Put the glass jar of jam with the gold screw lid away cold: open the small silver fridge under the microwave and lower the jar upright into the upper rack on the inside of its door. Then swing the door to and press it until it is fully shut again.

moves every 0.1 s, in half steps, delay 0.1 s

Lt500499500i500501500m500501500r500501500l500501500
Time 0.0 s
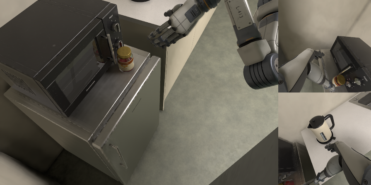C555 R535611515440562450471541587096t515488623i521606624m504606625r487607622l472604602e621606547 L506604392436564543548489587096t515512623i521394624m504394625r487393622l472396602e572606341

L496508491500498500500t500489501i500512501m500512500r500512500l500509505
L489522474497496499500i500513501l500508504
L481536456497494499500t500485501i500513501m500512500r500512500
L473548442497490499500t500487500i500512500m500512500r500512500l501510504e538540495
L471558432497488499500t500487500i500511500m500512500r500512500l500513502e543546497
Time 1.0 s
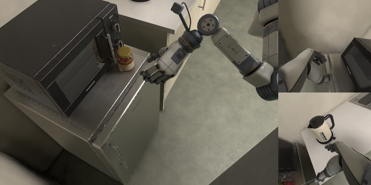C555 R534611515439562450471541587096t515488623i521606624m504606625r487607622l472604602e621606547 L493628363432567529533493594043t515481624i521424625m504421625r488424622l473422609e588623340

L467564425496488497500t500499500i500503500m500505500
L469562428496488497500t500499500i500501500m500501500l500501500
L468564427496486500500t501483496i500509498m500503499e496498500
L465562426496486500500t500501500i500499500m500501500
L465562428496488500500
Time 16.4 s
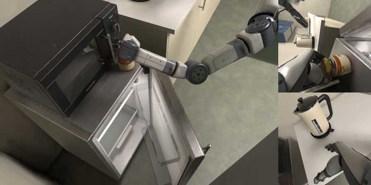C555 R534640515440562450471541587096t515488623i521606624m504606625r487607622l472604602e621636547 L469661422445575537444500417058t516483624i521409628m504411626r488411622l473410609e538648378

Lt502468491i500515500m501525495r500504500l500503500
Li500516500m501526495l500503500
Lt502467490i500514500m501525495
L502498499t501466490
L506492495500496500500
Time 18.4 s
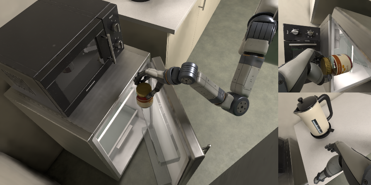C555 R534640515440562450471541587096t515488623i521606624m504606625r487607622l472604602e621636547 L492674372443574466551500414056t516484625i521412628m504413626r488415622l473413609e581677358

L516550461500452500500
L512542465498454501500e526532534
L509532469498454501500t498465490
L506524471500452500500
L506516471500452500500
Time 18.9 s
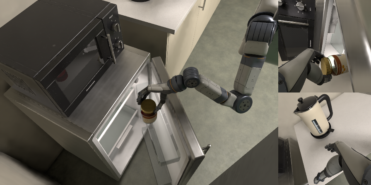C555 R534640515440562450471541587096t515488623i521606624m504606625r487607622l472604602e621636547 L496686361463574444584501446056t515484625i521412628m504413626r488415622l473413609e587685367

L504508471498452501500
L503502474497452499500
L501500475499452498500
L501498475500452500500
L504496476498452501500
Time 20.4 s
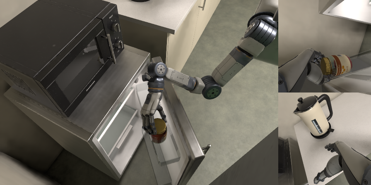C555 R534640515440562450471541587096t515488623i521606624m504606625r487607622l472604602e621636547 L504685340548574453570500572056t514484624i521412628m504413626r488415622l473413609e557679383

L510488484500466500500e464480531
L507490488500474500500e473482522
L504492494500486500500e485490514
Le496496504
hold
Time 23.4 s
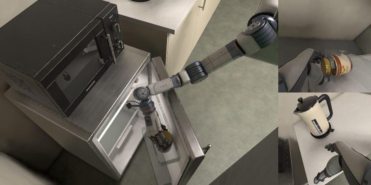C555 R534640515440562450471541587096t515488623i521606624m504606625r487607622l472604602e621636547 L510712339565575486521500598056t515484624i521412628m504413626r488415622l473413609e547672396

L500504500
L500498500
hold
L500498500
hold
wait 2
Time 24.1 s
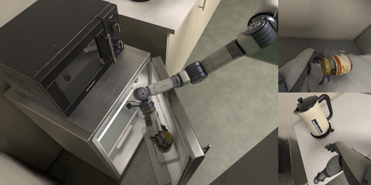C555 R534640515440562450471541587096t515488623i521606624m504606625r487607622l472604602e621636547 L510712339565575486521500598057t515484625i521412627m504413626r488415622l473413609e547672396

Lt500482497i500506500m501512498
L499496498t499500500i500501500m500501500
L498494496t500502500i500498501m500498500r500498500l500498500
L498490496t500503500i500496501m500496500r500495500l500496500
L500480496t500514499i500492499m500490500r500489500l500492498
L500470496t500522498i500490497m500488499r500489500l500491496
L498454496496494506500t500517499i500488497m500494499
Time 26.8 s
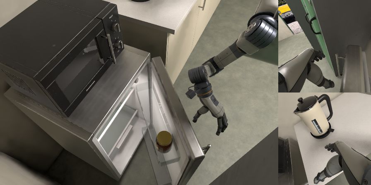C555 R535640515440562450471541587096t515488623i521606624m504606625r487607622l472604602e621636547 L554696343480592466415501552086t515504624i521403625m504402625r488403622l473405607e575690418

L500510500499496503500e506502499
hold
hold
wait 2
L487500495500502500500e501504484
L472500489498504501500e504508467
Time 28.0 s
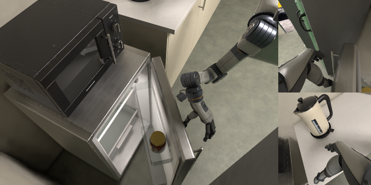C555 R535640515439562450471541587096t515488623i521606624m504606625r487607622l472604602e621636547 L537698338471589465424500565083t513500625i521403625m504402625r488403622l473405607e575692410

L421500485492536511500t504506499e505504473
L423500489494536510500t504506499e502502477
L422502492494536510500
L422502496494536510500
L424500500494536510500
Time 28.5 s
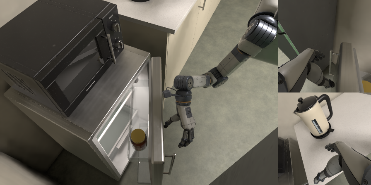C555 R535640515439562450471541587096t515488623i521606624m504606625r487607622l472604602e621636547 L515698335452584473450500587087t516505624i521403625m504402625r488403622l473405607e575692404

L423500502495536512500
L422500505495534513500
L421502508497534513500
L425502510497534513500e495496471
L428500513497534513500
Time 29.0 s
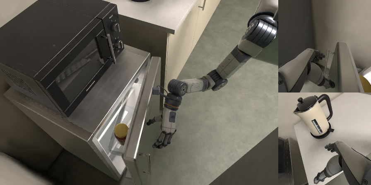C555 R535640515440562450471541587096t515488623i521606624m504606625r487607622l472604602e621636547 L493698337437577489482500598088t516505624i521403625m504402625r488403622l473405607e573691398

L436500514498532510500t501502500
L441500516500528509500t501501500
L445502516500526509500t501500500
L452502515500524509500t501500500
L456502515502520508500
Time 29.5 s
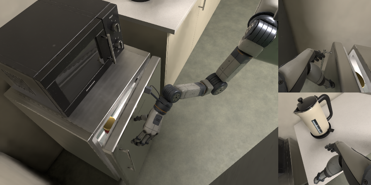C555 R535640515439562450471541587096t515488623i521606624m504606625r487607622l472604602e621636547 L477698342430571507510500600088t516505624i521403625m504402625r488403622l473405607e570689392

L462500514501518506500
L469500513501516506500t500500499
L476500510500512504500t499499500
L479500508500510504500
L483500506502508504500
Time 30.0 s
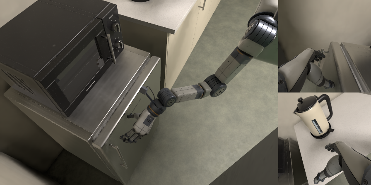C555 R535640515439562450471541587096t515488623i521606624m504606625r487607622l472604602e621636547 L469697345428567517523500597087t512505624i521403625m504402625r488403622l473405607e568687388

L484504508501506502500
Lt506499501
Lt509499501
Lt511499501
Lt513499501
L497502504t514504501i500495500m500495500r500495500l499494497
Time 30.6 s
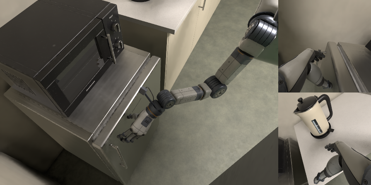C555 R535640515439562450471541587096t515488623i521606624m504606625r487607622l472604602e621636547 L467697346428567520527500596086t508504624i521403625m504402625r488403622l473405607e568687387

L508496498t516505500i500496500
L523490488t516506500i500497500l499494497
L542480477t513505499m500499500
L556478468t501502500e538510477
L563476465t493499500
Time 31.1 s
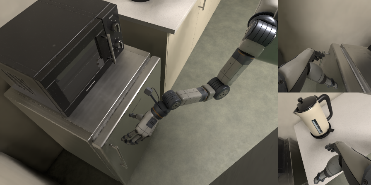C555 R534640515440562450471541587096t515488623i521606624m504606625r487607622l472604602e621636547 L476694341428566520526500596096t524510624i521398625m504398625r488398622l472401605e574689384

L559474466t491499500
L549478473
L535486480t497499500
L519494488
hold
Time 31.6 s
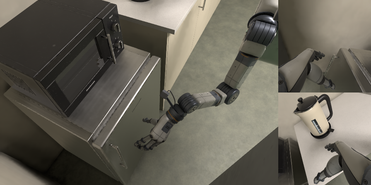C555 R535640515440562450471541587096t515488623i521606624m504606625r487607622l472604602e621636547 L487689335428566519526500597095t515508624i521398625m504398625r488398622l472400605e581690380

hold
L500500500
hold
hold
hold
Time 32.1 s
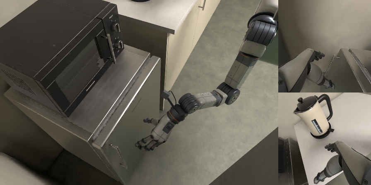C555 R535640515440562450471541587096t515488623i521606624m504606625r487607622l472604602e621636547 L487689335428566519526500597095t515508624i521398625m504398625r488398622l472400605e581690380

hold
hold
hold
hold
hold
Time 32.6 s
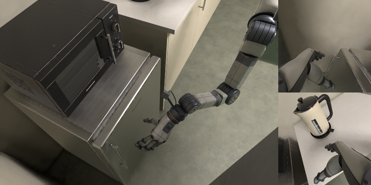C555 R535640515440562450471541587096t515488623i521606624m504606625r487607622l472604602e621636547 L487689335428566519526500597095t515508624i521398625m504398625r488398622l472400605e581690380

done
